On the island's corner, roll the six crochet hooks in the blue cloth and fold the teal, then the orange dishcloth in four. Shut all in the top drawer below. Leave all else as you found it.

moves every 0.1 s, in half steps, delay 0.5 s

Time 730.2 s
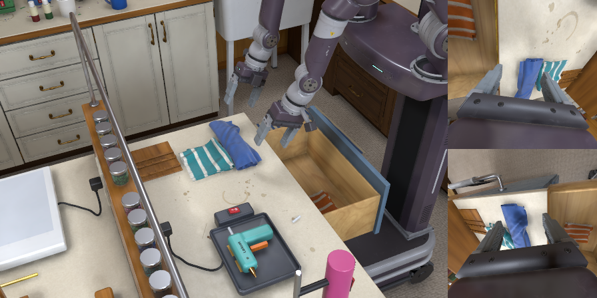C540 R498728574466593484586538535085e540610594 L518728524462592498413464466086e570613527

R476508496508502481506 L481508492501500479506
R473512496509500480500 L477512490501500479500
R476514496509500480500 L477514490501498479509
R478516495509500480503 L480516491502498478500
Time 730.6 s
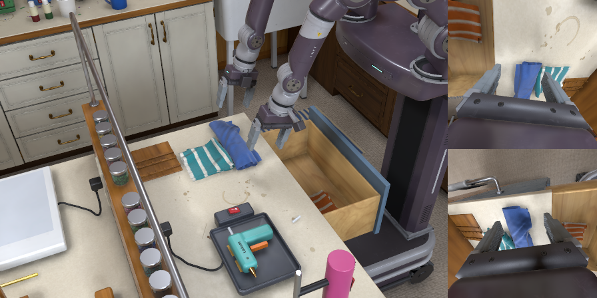C540 R494728574475596489589528536085e537612594 L515728522473596498411474464085e566614525

R479516496509500482500 L484516493501500479500
R488510497506500488500 L491510495500500487500
hold
hold
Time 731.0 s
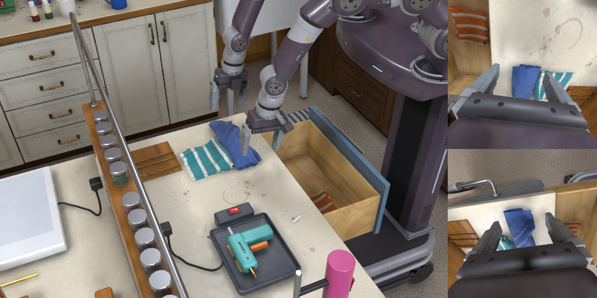C540 R488731573489599495592512537091e532618592 L510731520488599499408488463094e560621524

hold
hold
hold
R500498500
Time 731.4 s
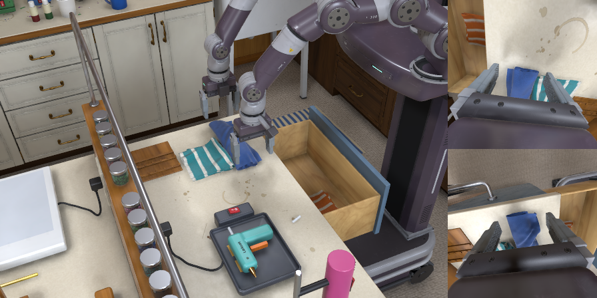C540 R484734572501600500593499537094e528625591 L506734519501600500407500463094e556628523

R500498500
L502498499
hold
hold
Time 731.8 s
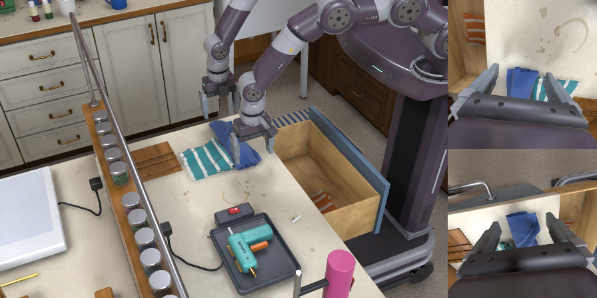C540 R485733572500600500593500537094e528625591 L507733519500600500407500463094e556628523

hold
R502502496 L497504505500500500489
R502506493500500500496 L492508512500500500479
R502508493 L490510513
R502510493 L490510510501500502489
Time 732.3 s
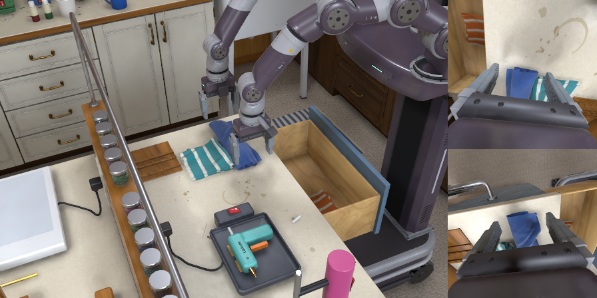C540 R484733572500600500593500537094e528625591 L507734518500600500407500463094e556628523

R502510493 L493510508
R503510495 L496510508
R503512497 L499510506
R504514499501500502497 L500510503500500500497
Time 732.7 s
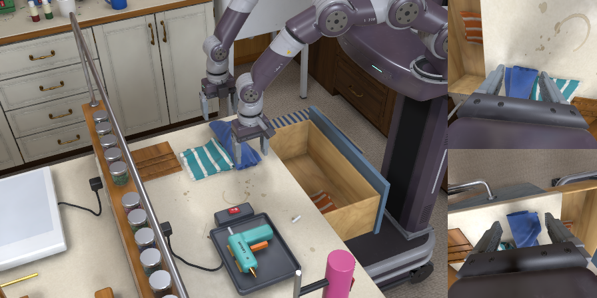C540 R484735571501600500593499537090e528627590 L505735520500600500407500463073e555630524

R504514499 L501512502
R502514499 L501512502
R502516499 L503512500
R502516499 L503512500
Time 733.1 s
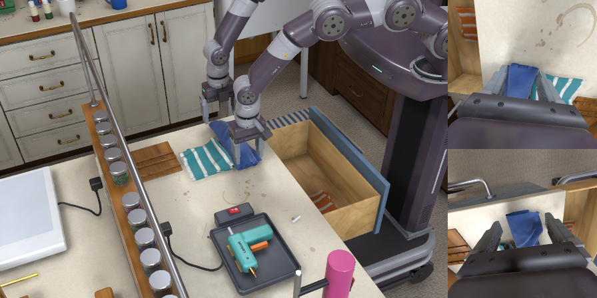C540 R485738570500600500593500537090e527629589 L503738522500600500407500463062e554633525

R503508500
hold
L502498499500500500497
R503498500 L503498500
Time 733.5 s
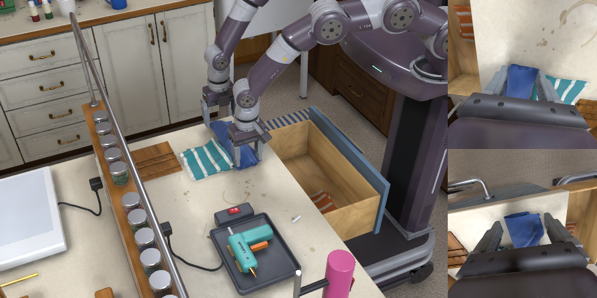C540 R485741569500600501593500537087e527632588 L503741522500600500407500463059e554636525

hold
hold
hold
hold
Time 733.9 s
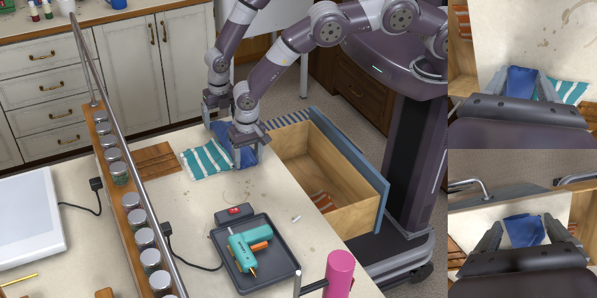C540 R485743569500600500593500537087e527633588 L503742522500600500407500463059e554637525

hold
L503496500500500500503
hold
hold
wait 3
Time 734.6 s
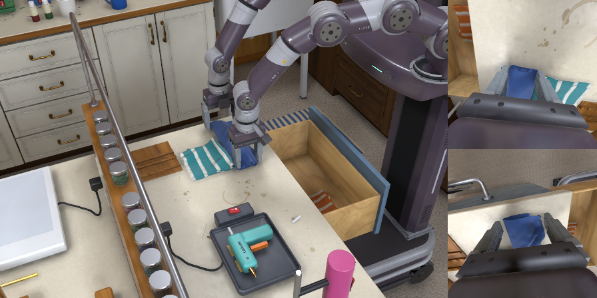C540 R485743569500600501593500537087e526633588 L503742522500600500407500463058e554637525

L503500500
R503502500 L503504500
R503506500 L503508500
R503508500 L502508499500500500497
R501504502
R501502502
R503500500
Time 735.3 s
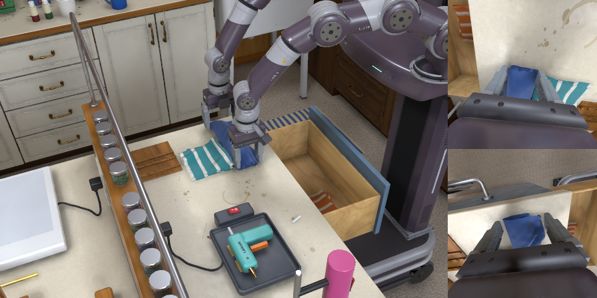C540 R485743569500600501593500537087e526633588 L503742522500600500407500463059e554637525

R502500499
R502502499 L501500502
L501502502
R503502500 L503502500498500501503
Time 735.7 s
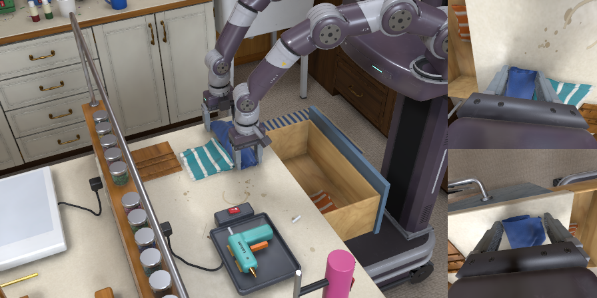C540 R485745570500600501593500537087e526635588 L503743522500600500407501463056e553638525

hold
R503502500
L502498499501500502497
R503502500500500500497 L500500500
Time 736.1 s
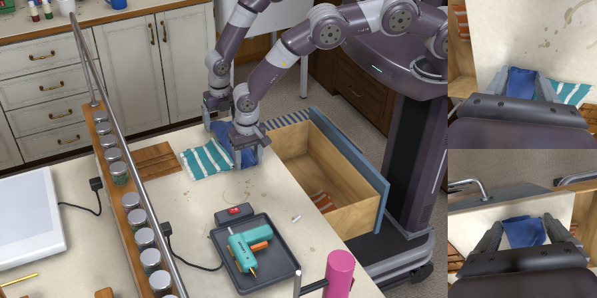C540 R485745569500600501593500537087e526635588 L503744522501600500407501463056e553638525

R503500500 L500502500500500500497
hold
hold
R503502500500500500497 L503500500500500500497
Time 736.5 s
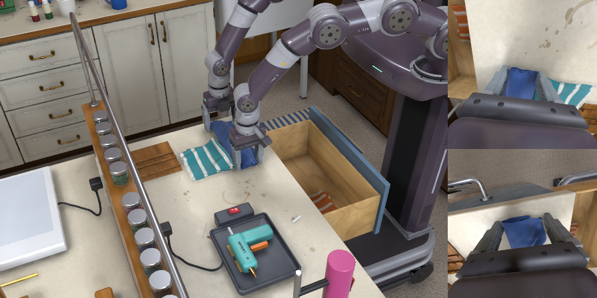C540 R485745569500600500593500537087e526635588 L503744522500600500407500463058e553638525

hold
R503500500500500500497
hold
R503500500500500500497 L503500500500500500497
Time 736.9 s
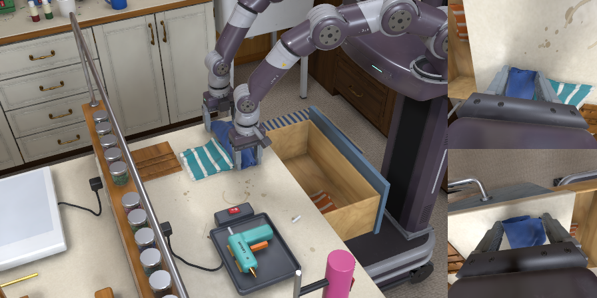C540 R485745569500600500593500537084e526635588 L503744522500600500407500463055e553639525

hold
R503500500500500500497
hold
hold
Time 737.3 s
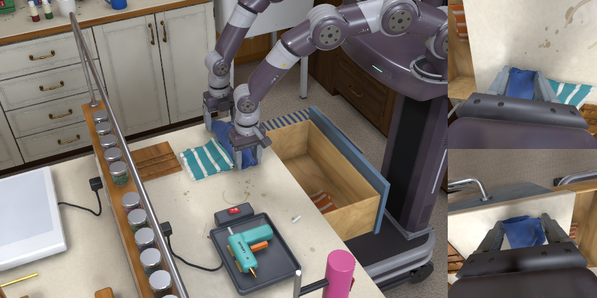C540 R485745569500600500593500537079e526635588 L503745522500600500407500463052e553639525

hold
R503502500500500500497 L503500500502500499497
hold
R503500500500500500497
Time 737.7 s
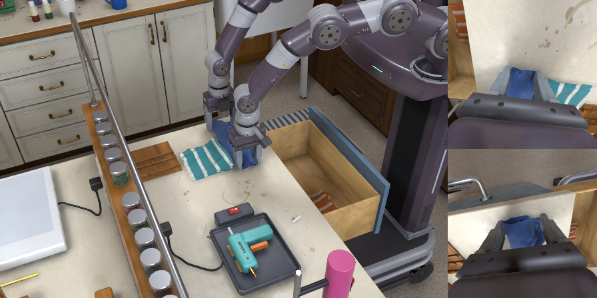C540 R485745569500600500593500537073e526635588 L503745522499600500407499463049e553639525

L503502500
R503500500500500500497 L503502500500500500497
L503500500
hold
hold
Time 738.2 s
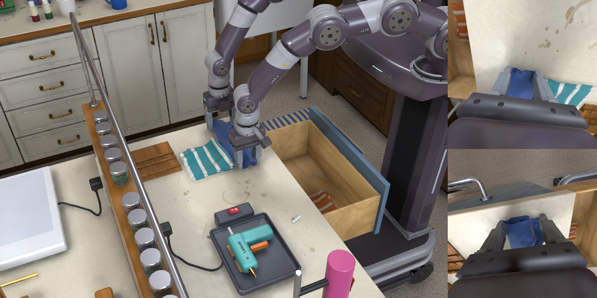C540 R485745569500600500593500537067e526635588 L503745522500600500407500463046e553639525

R503500500500500500497 L504500499500500500497
hold
R501500502500500500497 L503500500
hold
R501500502500500500497 L503500500500500500497
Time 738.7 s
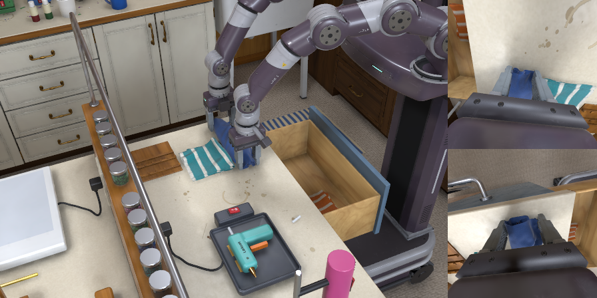C540 R485745569500600500593500537064e526635588 L503745522500600500407500463043e553639525

L503500500500500500508
hold
hold
R503500500501500502497 L502502499500500500497
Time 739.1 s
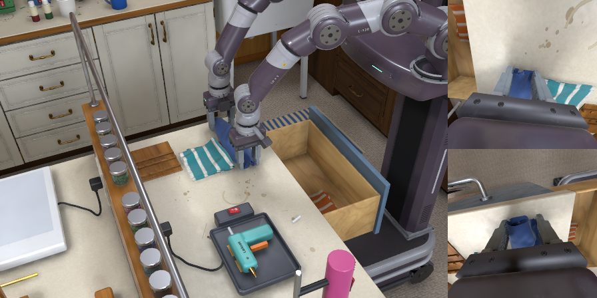C540 R485745569500600500593500537058e526635588 L503745522499600500407500463040e553639525

hold
R503502500500500500500 L503500500
L503500500
R503500500
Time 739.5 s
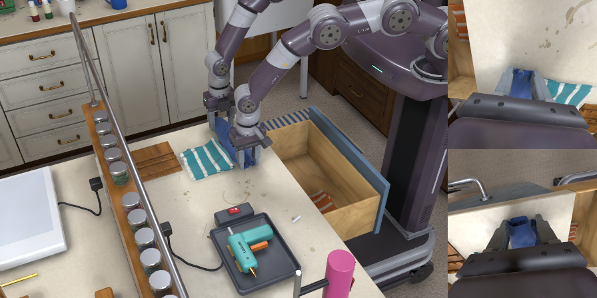C540 R485745569500600500593500537055e526635588 L503745522499600500407499463038e553639525

hold
hold
hold
hold
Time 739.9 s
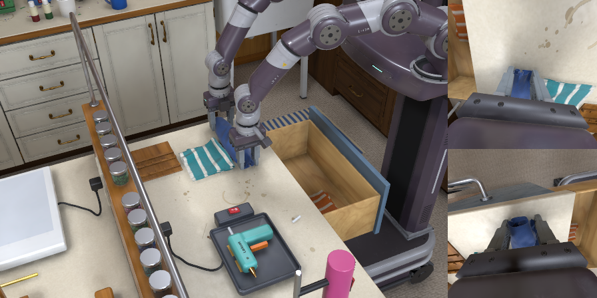C540 R485745569500600500593500537051e526635588 L503745522499600500407499463035e553639525

hold
hold
hold
R503502500
hold
R503500500
hold
hold
hold
hold
hold
L503498500
L503500500
R503502500
hold
R503500500
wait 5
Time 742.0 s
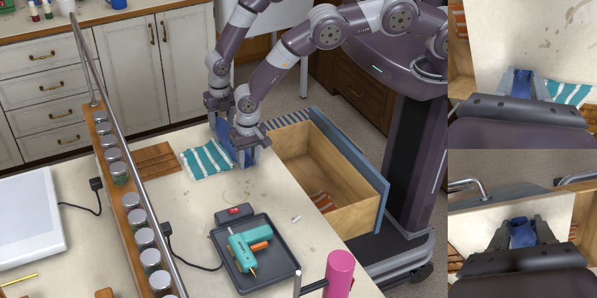C540 R485745569500600500593500537051e526635588 L503745522499600500407499463035e553639525

hold
hold
hold
hold
hold
R503502500
hold
R503500500
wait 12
R503502500500500500497 L503500500502500499497
hold
R503500500500500500497
hold
R500500500
hold
R500500500500500500497 L502500499500500500497
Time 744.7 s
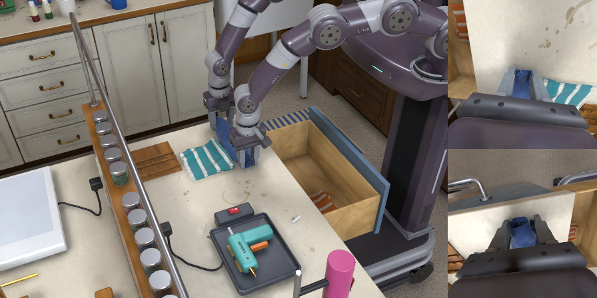C540 R485745569500600500593500537049e526635588 L503745522500600500407500463032e553639525

hold
R500500500501500502497
hold
hold
hold
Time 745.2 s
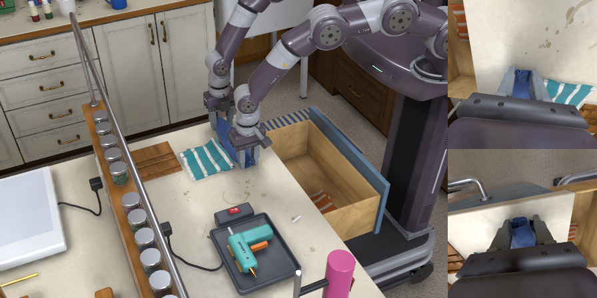C540 R485745569500600500593500537043e526635588 L503745522500600501407500463029e553639525

R503500500500500500497 L503500500500498500497
R503500500500500500508
hold
R500498500
R500498500500500500497 L503498500500500500497
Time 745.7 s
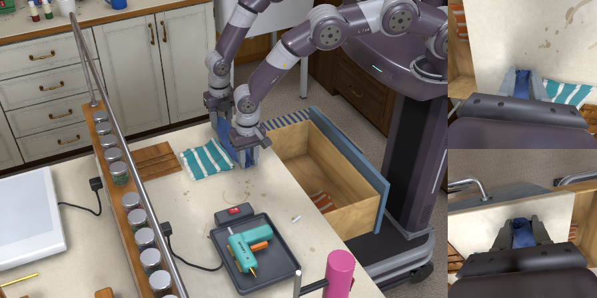C540 R485745569500600500593500537040e526635588 L503745522500600501407500463029e553639525

L503500500500500500508
R503500500
hold
R503500500500500500497 L500498500500500500497
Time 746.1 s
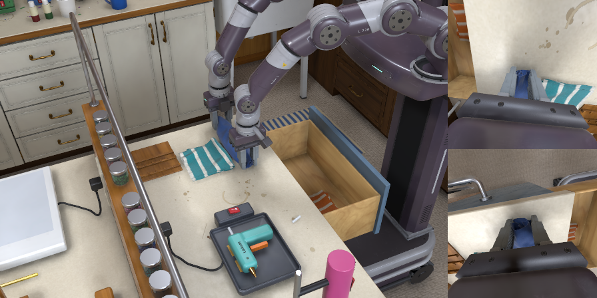C540 R485745569500600500593500537038e526635588 L503745522500600500407500462027e553639525

hold
R503498500500500500497
L503500500
R502500499500500500497 L503500500500500500497
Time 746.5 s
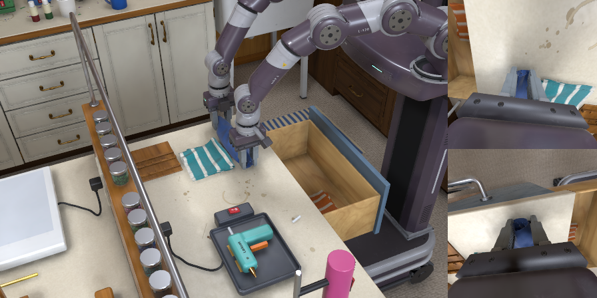C540 R485745569500600500593500537035e526635588 L503745522500600500407500462025e553638525

L503498500500500500496
hold
L502500499500500500503
R502500499500500500497
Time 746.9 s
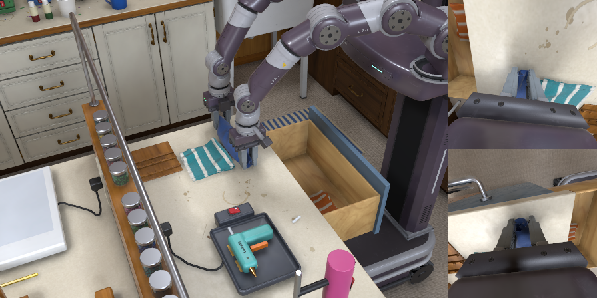C540 R485745569500600500593500537029e526635588 L503744522500600500407500462022e553639525

L502500499500500500497
hold
hold
R503498500500500500497 L503500500500500500497
